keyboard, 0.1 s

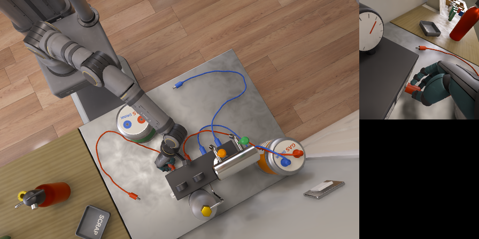R -37 1074 3, 36 90 -23, -89 26 -38, 8, tips 8 29 103, 23 47 104, 2 54 105. Base. Camera 1146, 0 99 17, 100 0 0

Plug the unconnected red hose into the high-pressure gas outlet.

> x8 thumb 0 -1 1
